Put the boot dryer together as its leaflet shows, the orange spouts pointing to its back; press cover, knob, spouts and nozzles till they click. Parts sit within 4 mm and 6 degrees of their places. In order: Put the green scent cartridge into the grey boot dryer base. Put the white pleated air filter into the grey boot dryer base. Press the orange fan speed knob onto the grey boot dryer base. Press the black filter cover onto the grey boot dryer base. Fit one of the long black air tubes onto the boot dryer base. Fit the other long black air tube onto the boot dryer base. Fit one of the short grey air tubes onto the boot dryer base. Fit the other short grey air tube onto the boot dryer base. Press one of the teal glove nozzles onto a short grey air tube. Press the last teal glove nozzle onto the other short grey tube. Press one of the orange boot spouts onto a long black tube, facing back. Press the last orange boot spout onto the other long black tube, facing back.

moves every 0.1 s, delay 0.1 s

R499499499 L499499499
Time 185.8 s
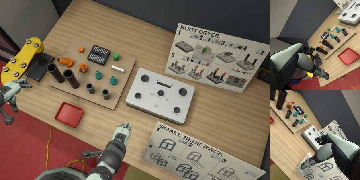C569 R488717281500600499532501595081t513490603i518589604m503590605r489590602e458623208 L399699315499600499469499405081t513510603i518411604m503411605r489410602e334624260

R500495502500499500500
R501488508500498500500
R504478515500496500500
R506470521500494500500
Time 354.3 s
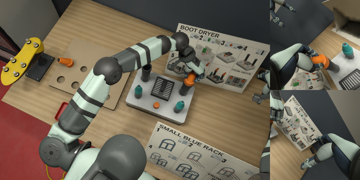C569 R614689321500600500524500597081t513490603i518589604m503590605r489590602e568627238 L563722344497599487408502538028t514482604i517443605m503439606r489442602e480664325

Lt501480495i500507499m501510497r500502500
L498503500t501478494i500509498m501511496
hold
Lt501481495i500508498m501511496r500503499
L497507499t500482495i499507498
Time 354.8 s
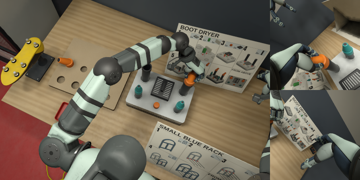C569 R614689321500600500524500597081t513490603i518589604m503590605r489590602e568627238 L563722345497599487407502538028t514482604i518443605m503439606r489442602e480664325

L497510499m500510496
L496513499t500483496i499506499r500502500
L496516499t501482496
Lt501480495i500510497m501509498
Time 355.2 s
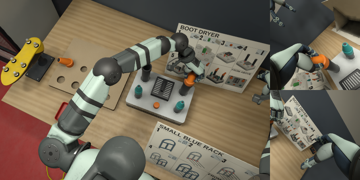C569 R614689320500600500524500597081t513490603i518589604m503590605r489590602e568627238 L563723344498599488408503538028t514482604i517443605m503439606r489442602e480664325

Lt501479494i500511497r501503499
L496515500r501504499
Lt501478494m500510497
Lr500503499
L496515499
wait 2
L496509499
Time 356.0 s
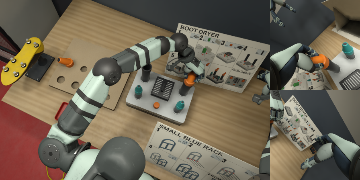C569 R614689321500600500524500597081t513490603i518589604m503590605r489590602e568627238 L563723344498599488408503538028t514482604i518443605m503439606r489443602e480665326

L497504499
L498498500
L498494499
L498494498t501480495i500509498
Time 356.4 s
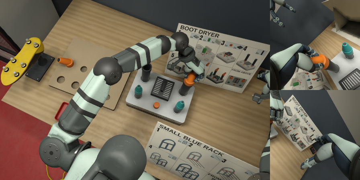C569 R614690321500600500524500597081t513490603i518589604m503590605r489590602e568627238 L563722345496599487407502538027t514482604i518444605m502439606r489443602e480664325

L498495498t500487497i500505499m501507498r501502500
Lt500488497
Lt499489498i499504499
Lm501506498
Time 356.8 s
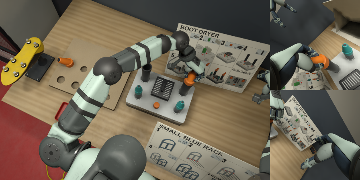C569 R614689321500600500524500597081t513490603i518589604m503590605r489590602e568627238 L563721344496599487407501538028t514482604i518444605m503439606r490443602e480663325

hold
hold
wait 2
L498501499t500491498i500503499m500504499r500501500
L498503499t500497500i500501500m500501500
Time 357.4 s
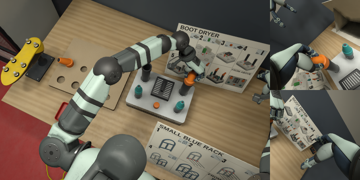C569 R614689321500600500524500597081t513490603i518589604m503590605r489590602e568627238 L563721345496599487407501538028t513483605i518444605m503440606r490443602e480663325

L498504499t500501500i500499500m500499500r500499500
hold
L498501499t500501500i500499500m500499500r500499500
Lt500501500i500499500m500499500r500499500
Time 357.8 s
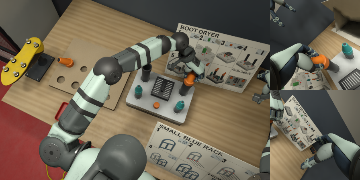C569 R614689321500600500524500597081t513490603i518589604m503590605r489590602e568627238 L563723344496599487407501538031t514484605i518443605m503439606r490442603e480664325

Lt500503500i500497500m500497500r500497500
Lt500507500i500491500m500494500r500491500
Lt499509500i500486500m500491500r500489500
L499498499t499510500i500486500m500489500r500488500
L498491499t499510499i500488500m500489499r500488499
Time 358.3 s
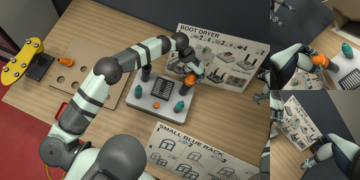C569 R614690321500600500524500597081t513490603i518589604m503590605r489590602e568627238 L563723344496599487407501538044t513490605i518435605m503433606r490434603e480664325

L498482499t500510499i500490500m500489499r500488499
L498471499t500511499i500490500m500489499r500488500
L497464499t500511499i500490500m500489500r500489500
L492461499500497500500t500509499m500491500
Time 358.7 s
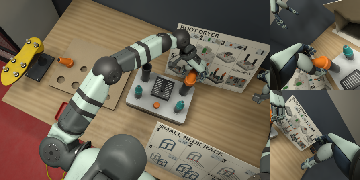C569 R614689321500600500524500597081t513490603i518589604m503590605r489590602e568627238 L563716345496599487407501538069t513502604i518420605m503420605r489420602e480662324

L486463500500494500500i500495499r500494500
L477471503500489499500
L470482507500485499500r500498500
L465492510501482499500
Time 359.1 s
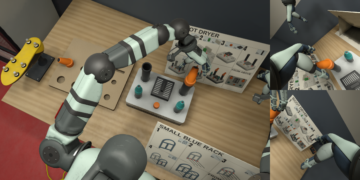C569 R614690321500600500524500597081t513490603i518589604m503590605r489590602e568627238 L558701345498599487404501529081t513511603i518412604m503411605r489410602e473652322

L464500513501482499500t500499500e464477497
L464505514501482500500e466483498
L464509515501482500500
L462513517501481500500
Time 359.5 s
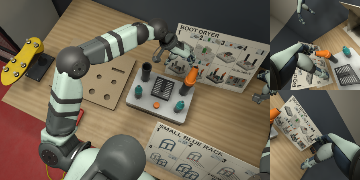C569 R614689321500600500524500597081t513490603i518589604m503590605r489590602e568627238 L543700351502599488400502503081t513510603i518411604m503411605r489410602e457640320

L462515517501481500500
L462516517501482501500
L461518518501482501500
L460519519501482501500
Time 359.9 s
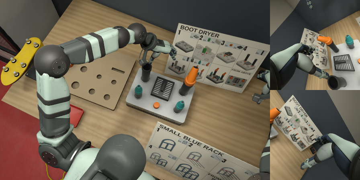C569 R614689321500600500524500597081t513490603i518589604m503590605r489590602e568627238 L528707359505599491403502476081t513510603i518411604m503411605r489410602e445636319

L460520519501482500500
L460521518501482500500
L459522518501482501500
L459522518501481501500
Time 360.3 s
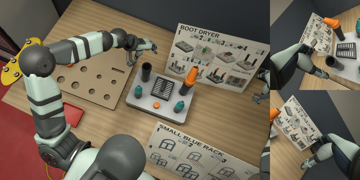C569 R614689321500600500524500597081t513490603i518589604m503590605r489590602e568627238 L511715367507600494413503450081t513510603i518411604m503411605r489410602e435636318

L459522518501481501500
L458522517501482501500
L457522516501482501500
L457522516500482501500
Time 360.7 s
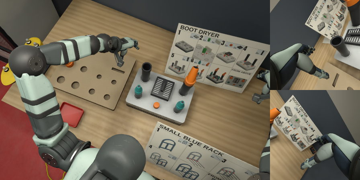C569 R614689321500600500524500597081t513490603i518589604m503590605r489590602e568627238 L494725375507600497430502429081t513510603i518411604m503411605r489410602e428638319

L457521516500482501500e486511506
L456521515501481502500e487511506
L456521514501481502500
L455520512500482501500
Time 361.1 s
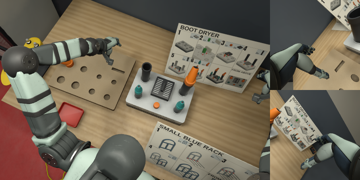C569 R614689321500600500524500597081t513490603i518589604m503590605r489590602e568627238 L475734383506600499452502412081t513510603i518411604m503411605r489410602e422642321

L454519512500482501500
L454517511500482501500
L453516509500481501500
L453515507500481501500
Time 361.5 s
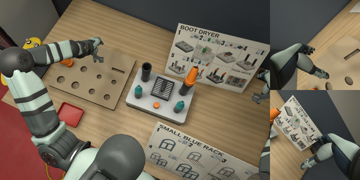C569 R614689321500600500524500597081t513490603i518589604m503590605r489590602e568627238 L456743388504600500477501403081t513510603i518411604m503411605r489410602e417646323

L452513506500482502500
L451511504500482502500
L450509501500482501500
L451506498499482501500
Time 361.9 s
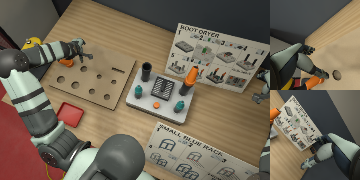C569 R614689321500600500524500597081t513490603i518589604m503590605r489590602e568627238 L435749392502600501505501400081t513510603i518411604m503411605r489410602e412649323

L455503496499484501500e486505496
L466502495500488501500
L477501495500492501500
L489500496
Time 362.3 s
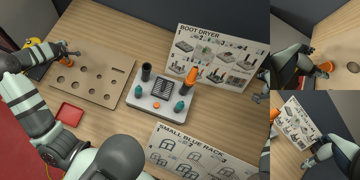C569 R614689321500600500524500597081t513490603i518589604m503590605r489590602e568627238 L416751391501600501527500404081t513510603i518411604m503411605r489410602e405651321

L497500498500499500500
hold
hold
hold
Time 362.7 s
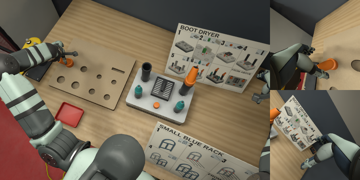C569 R614689321500600500524500597081t513490603i518589604m503590605r489590602e568627238 L413751390500600500530500405081t513510603i518411604m503411605r489410602e405651321

hold
hold
L501498498
L502498498
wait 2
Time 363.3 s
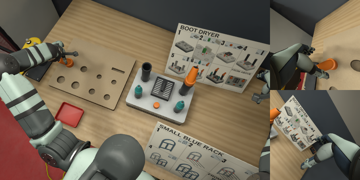C569 R614689321500600500524500597081t513490603i518589604m503590605r489590602e568627238 L414751390500600500530500405081t513510603i518411604m503411605r489410602e405651321

hold
L500506498t500492501i500503501m500503500r500503500
L501513496t500489501i500506501m500507500r500506500
L501519495t500486501i500509501m500510500r500509500
L501521495t500493500i500510500m500511500r500510500
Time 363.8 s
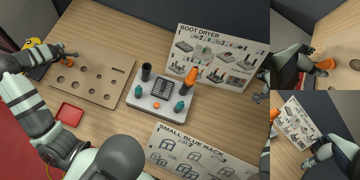C569 R614689321500600500524500597081t513490603i518589604m503590605r489590602e568627238 L414754390500600500530500405077t513504604i518414605m503414605r489413602e405653322

L501522497500499500500t500494500i500510500m500511500r500511500
L501522498t500488500i500504500m500503500r500506500
L500519498t500497500i499500500m500501500r500500499
L500515499i500501500m500502500r500501500
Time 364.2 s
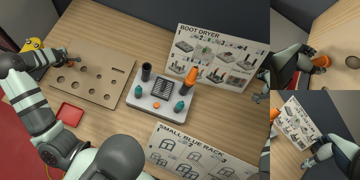C569 R614689321500600500524500597081t513490603i518589604m503590605r489590602e568627238 L415764388500600500531500405055t513494604i518426606m503426605r489425602e406658326

L500508499i500503500r500502500
hold
Lr500502500
Lt500501500
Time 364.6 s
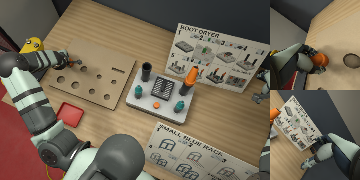C569 R614689321500600500524500597081t513490603i518589604m503590605r489590602e568627238 L415768388501600500531500405053t513493604i518428606m503427605r490427602e406661328

Lt500498500i500501500m500502500r500502500
Lt500494500i500504500m500505500r500505500
Lt500491500i500508500m500508500r500508500
Lt500489500i500510500m500510500r500510500
Lt500490500i500511500m500511500r500511500
Lt500496500i500503500m500502500r500506500
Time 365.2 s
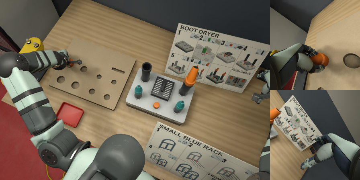C569 R614689321500600500524500597081t513490603i518589604m503590605r489590602e568627238 L415768388501600500531500405038t513485604i518435606m503435605r490435602e406661328

Lt501484496i500509498m500504498r500503500
Lt503469488i499516495m501508496r500505499
Lt504463483i499520493m501512496r500506498
Lt503468486i499518494
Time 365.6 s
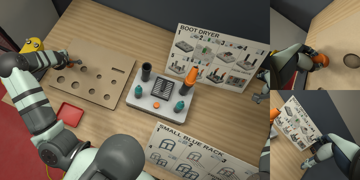C569 R614689321500600500524500597081t513490603i518589604m503590605r489590602e568627238 L415768389501600500531500405029t514480604i518439605m503437605r489440602e406661328

Lt501471489i500518495m500513497
Lt500477492i500513497m500512497r501505499
Lt499478492m501511497
L500499499t499479493i500510498m501508498r501504499
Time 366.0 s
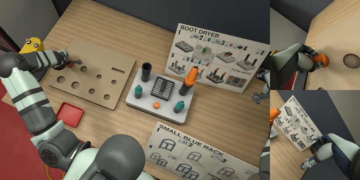C569 R614689321500600500524500597081t513490603i518589604m503590605r489590602e568627238 L415768388501600500531500405026t515478604i518442605m503438605r489441602e406661328

L500492499t498480494i500509498
L500484498500501500500t497485496i500506499
L504478497500503500500t496490498i500504500m500506499r501503499
L509476496500506500500t497491498i500503500r501502499
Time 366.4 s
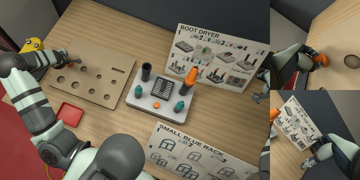C569 R614689321500600499524500597081t513490603i518589604m503590605r489590602e568627238 L415765389501600500531500405027t514479604i518442605m503438605r489441602e405659326

L517475495500511500500i500502500m500505499
L524475494500515500500r500501500e497486488
L528477493501518499500e497487488
L529478492501519499500e499488489
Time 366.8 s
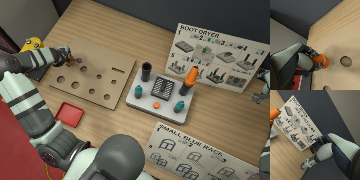C569 R614689321500600500524500597081t513490603i518589604m503590605r489590602e568627238 L421755387501600500516500401028t513481605i518442605m503438605r490441602e405652321

L529479492500519499500t499489497i499502499
L529479492500519499500t499488497r500503499
L529480492500519499500
L529480492500519499500t500486496i500504499m500507498
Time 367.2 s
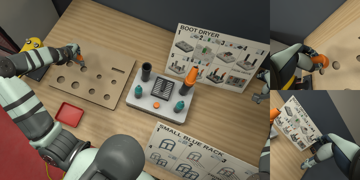C569 R614689321500600500524500597081t513490603i518589604m503590605r489590602e568627238 L434746384502600500488500401028t512480604i518442605m503438606r489440602e404647316

L529481492500519499500t500484496i500506499
L529481492500519499500t500483496
L529481492499518499500t500482495i500507498m501509497
L529482492499518499500
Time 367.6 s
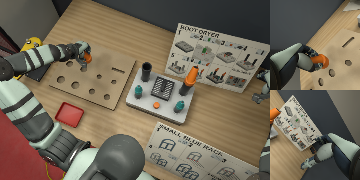C569 R614689321500600500524500597081t513490603i518589604m503590605r489590602e568627238 L446738381503600499461501408027t513480604i518442605m503438606r489440602e405643314

L529483492500519499500t500484496i500506499m501509498
L528483492500519499500i499505499m501508498
L528483492499519499500
L529483492499519499500t499485496i499504499
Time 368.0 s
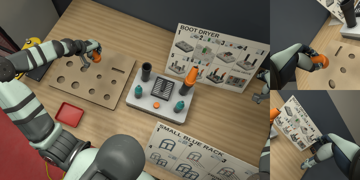C569 R614689321500600500524500597081t513490603i518589604m503590605r489590602e568627238 L458731378504600497437500422027t513480604i518443605m503438606r489440602e408641313

L529483492499519499500t499486496i500504499
L529484492499518499500
L529484492500518499500m500507498r501502500
L529485492500519499500t499487497i500503499
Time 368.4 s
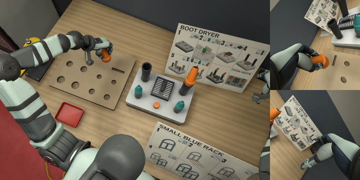C569 R614689321500600500524500597081t513490603i518589604m503590605r489590602e568627238 L471725374504600494418500443027t513480604i518442605m503438606r489440602e413639314

L529485492499519499500
L528486492499519500500
L528486492499519500500t500485496i499504499m500508498r500503499
L529486492499519499500
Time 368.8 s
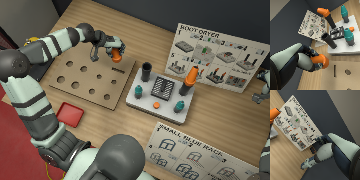C569 R614689321500600500524500597081t513490603i518589604m503590605r489590602e568627238 L483719371503600492405500468027t513480604i518442605m503438606r490440602e420639317

L529487492499518499500
L529488492500518500500
L528489492499519500500
L529490492499519500500
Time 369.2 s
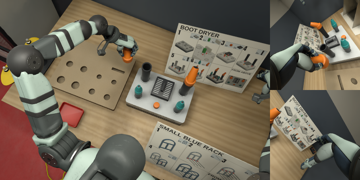C569 R614689321500600500524500597081t513490603i518589604m503590605r489590602e568627238 L496713368501600491400500495027t513480604i517442605m503439606r489441602e428640321

L529492492499518500500
L528494492499518500500
L526498492499517500500
L523502493500516500500
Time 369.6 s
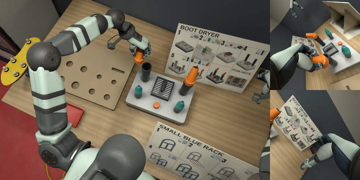C569 R614689321500600500524500597081t513490603i518589604m503590605r489590602e568627238 L508710365497599489403500523027t513480604i517442605m503439606r489441602e439644326

L516508495500511499500
L509511497500506499500
L503507498
L500502499500501500500
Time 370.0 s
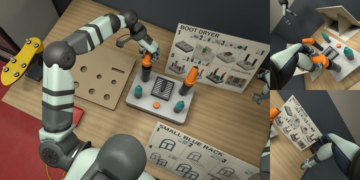C569 R614690321500600500524500597081t513490603i518589604m503590605r489590602e568627238 L516713363496599489408500539027t513480604i517442605m503439606r489441602e446649330

hold
hold
hold
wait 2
L498499499t498485496
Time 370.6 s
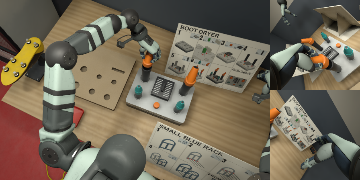C569 R614689321500600500524500597081t513490603i518589604m503590605r489590602e568627238 L516714363495599489408500540027t513480604i517442605m503439606r489441602e447649330

hold
L498500499
hold
hold
